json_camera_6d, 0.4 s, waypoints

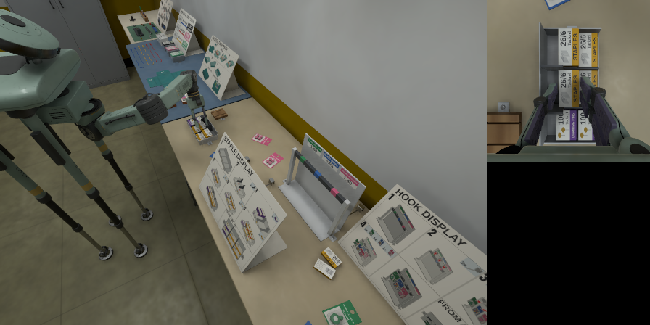R -237 -222 1303, 17 86 48, -89 35 -30, 40. Base. Camera 847, -2 -68 -73
{"arm": {"position": [-0.237, -0.222, 1.303], "rotation": [0.427, 0.369, -0.825, -0.887, 0.346, -0.305], "gripper": 0.040}, "base": [0.000, 0.000, 0.000]}

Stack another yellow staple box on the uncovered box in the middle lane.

{"arm": {"position": [-0.237, -0.236, 1.287], "rotation": [0.434, 0.367, -0.823, -0.884, 0.351, -0.310], "gripper": 0.080}, "base": [0.000, 0.000, 0.000]}
